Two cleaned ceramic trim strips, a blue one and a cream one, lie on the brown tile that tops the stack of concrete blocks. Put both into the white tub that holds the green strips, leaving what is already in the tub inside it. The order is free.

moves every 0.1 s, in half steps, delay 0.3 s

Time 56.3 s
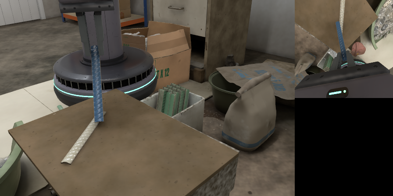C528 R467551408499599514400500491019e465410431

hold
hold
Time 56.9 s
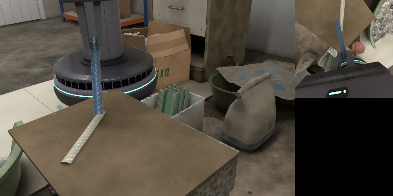C528 R467547408499599514400500491019e466406431

R550492578513528487500
R554492582513530487500
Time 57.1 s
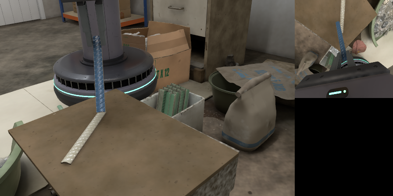C528 R469546411501599516400502494019e466405431

R556492586514530492500
R557492587514528495500
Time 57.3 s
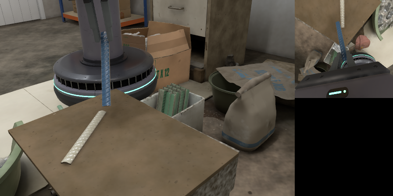C528 R474545418507598519400506504019e467403431

R558498584513524497500
R556508583511522501500
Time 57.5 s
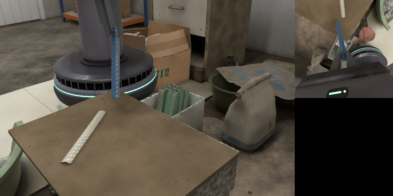C528 R480544427513597522402510516019e468401431

R553532575508518504500
R548554566505516506500
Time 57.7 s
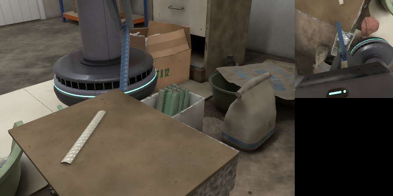C528 R486544436517595525404510527019e472400432

R542574554500514507500
R537588542498514507500
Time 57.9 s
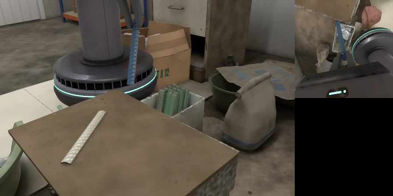C528 R492544445518594528407508535019e478401433

R532598528493514508500
R528602516490516507500
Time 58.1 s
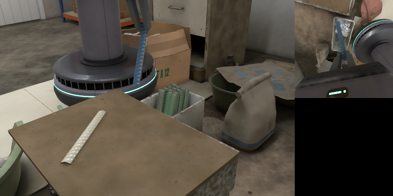C528 R498550453517594529409504541019e485406435

R523602510489514506500
R520598507488512504500
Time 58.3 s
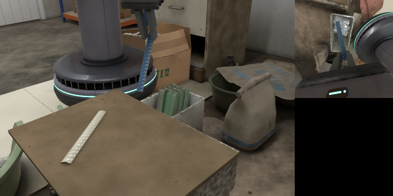C528 R502560458515595528411501545019e492415438

R515588503490508503500
R510578500494504502500
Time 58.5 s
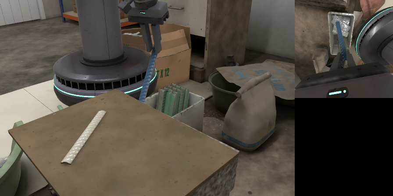C528 R504571460514596524414499551019e496426442

R506564498
R504550499497502500500
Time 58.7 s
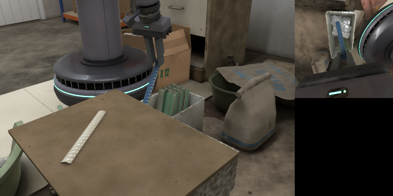C528 R506582462512597520416499554019e499436447

R503534500
R503520500
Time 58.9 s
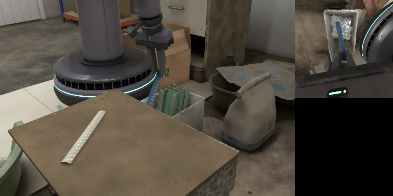C528 R507590462512598518417500556019e499444451

hold
R502502499
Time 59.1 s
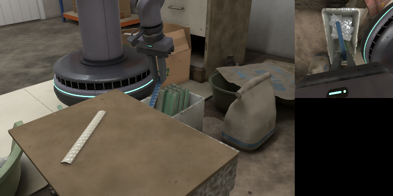C528 R508596463512598518417500556019e497450454

hold
hold
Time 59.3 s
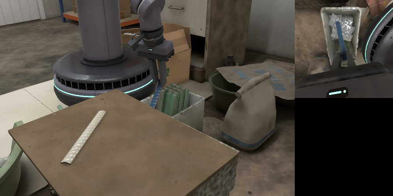C528 R508598463512598517417500556019e497452456

R500500500500500500517
hold
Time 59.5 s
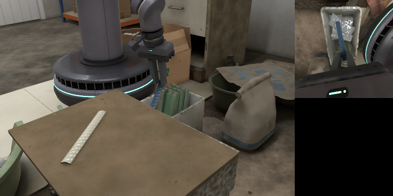C528 R508599463512598517417500556019e497452456

hold
hold
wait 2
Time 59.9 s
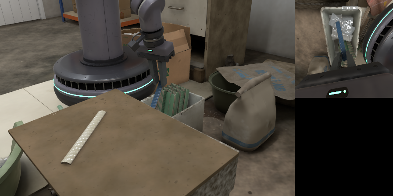C528 R508599463512598517417500556025e497452456

R498494494498498501500
R492484486496494505500
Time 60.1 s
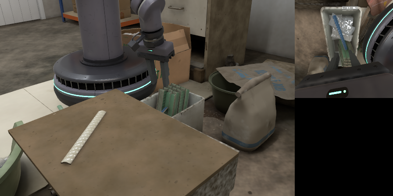C528 R508599463512598517417500556036e497452456

R484466469495490509500
R473448452490486513500
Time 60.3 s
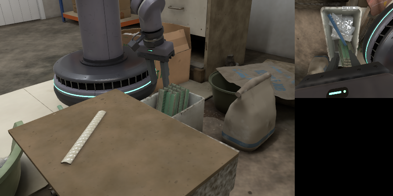C528 R508598463512598517417500556036e497452456

R464440437485486517500
R457440427481488517500
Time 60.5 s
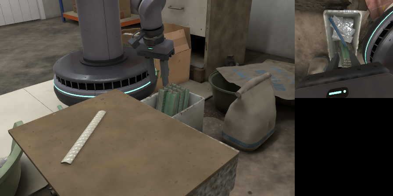C528 R507596460509598516416499554036e498450455

R452448421478490517500
R448456416478490517500
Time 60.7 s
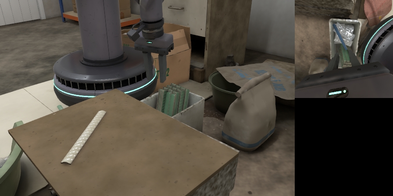C528 R504590454504599511413498549036e498444452

R447462415475490517500
R446466413475488517500
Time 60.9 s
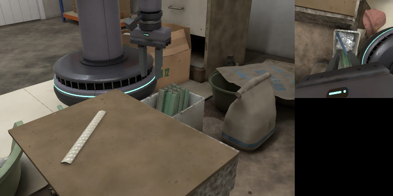C528 R499583445497600504411496546036e499437448

R448476409473484514500
R448488406471484512500
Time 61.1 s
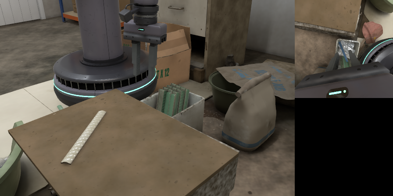C528 R493579435492600495410495543036e497432445

R450496405470486510500
R448500403468486507500
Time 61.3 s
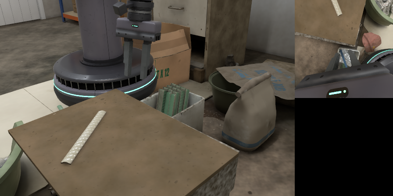C528 R488576425487598485408494539036e494430443

R448504406465488504500
R450504412465488504500
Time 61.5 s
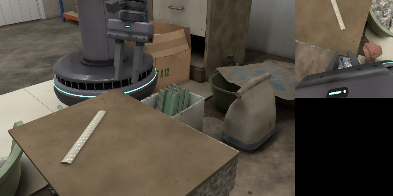C528 R482575415485596474406494534036e490430441

R459504428470490503500
R471502449478494501500
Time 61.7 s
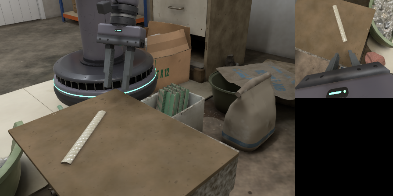C528 R476575405485592463404496529036e485432440

R482500471487496500500
hold
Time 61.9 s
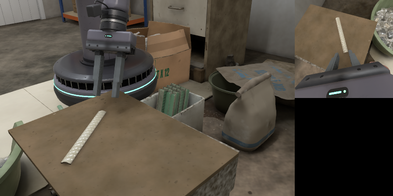C528 R471575396485586452403498525036e479437440

R499500496497500500500
hold
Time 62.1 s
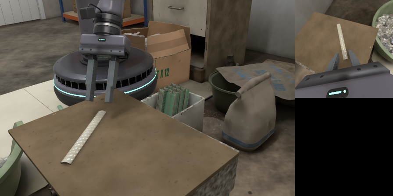C528 R468576391486583446403499524036e476440440

R500500500
R500506500
